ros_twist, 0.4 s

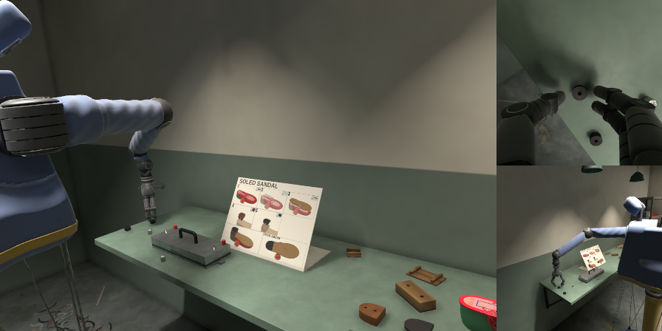R 764 324 47, -1 -1 -100, -62 -79 1, 47, tips 0 -36 177, 15 34 178, -15 34 178. Base. Camera -291 -1168 620, 77 61 -20, 60 -79 -8

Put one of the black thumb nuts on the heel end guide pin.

twist: {linear: {x: 0.002, y: 0.001, z: -0.049}, angular: {x: 0.00, y: 0.00, z: 0.00}}
gripper: {position: 0.047}
thumb: {thumb_x: 0.000, thumb_y: 0.000, thumb_z: 0.000}
index: {index_x: 0.000, index_y: 0.000, index_z: 0.000}
middle: {middle_x: 0.000, middle_y: 0.000, middle_z: 0.000}
cmd_vel: {linear: {x: 0.000, y: 0.000}, angular: {z: 0.000}}
